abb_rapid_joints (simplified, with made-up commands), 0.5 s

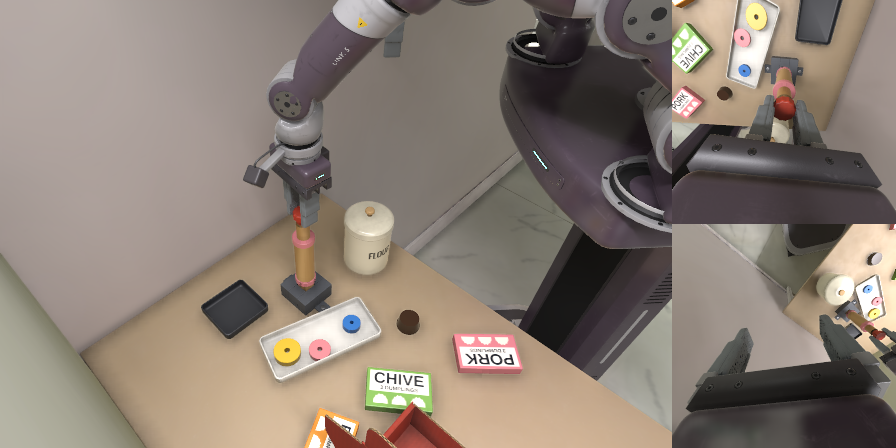R joints 12 -4 22 120 0 42 -12, 333 -246 406, 0 0 -100, 0 100 0, 94. L joints -20 44 25 73 0 38 -124, 500 28 235, 0 0 -100, 59 -81 0, 29. Torso joints 735. Base. Camera 488 588 783, -5 -69 -72, -100 6 1
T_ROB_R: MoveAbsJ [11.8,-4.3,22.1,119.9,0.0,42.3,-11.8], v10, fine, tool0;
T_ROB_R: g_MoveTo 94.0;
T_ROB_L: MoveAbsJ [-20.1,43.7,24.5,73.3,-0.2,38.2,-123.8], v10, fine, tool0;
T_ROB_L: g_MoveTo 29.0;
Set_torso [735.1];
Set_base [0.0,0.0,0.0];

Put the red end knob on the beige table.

T_ROB_L: MoveAbsJ [-20.1,43.9,24.5,72.8,-0.3,38.8,-63.1], v10, fine, tool0;
T_ROB_L: g_MoveTo 21.1;
Set_base [0.0,-0.1,0.0];
